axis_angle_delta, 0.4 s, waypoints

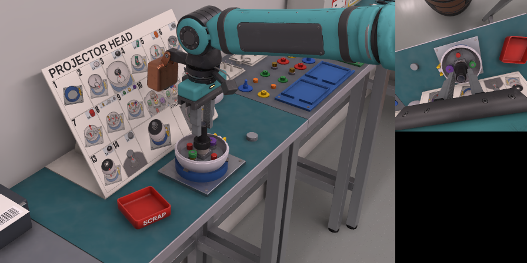R 653 51 119, 0 0 -100, -9 100 0, 30. Camera -72 837 803, 57 -61 -55, -73 -69 1

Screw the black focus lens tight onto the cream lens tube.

position: 0.0 0.1 0.0; gripper: 1.9
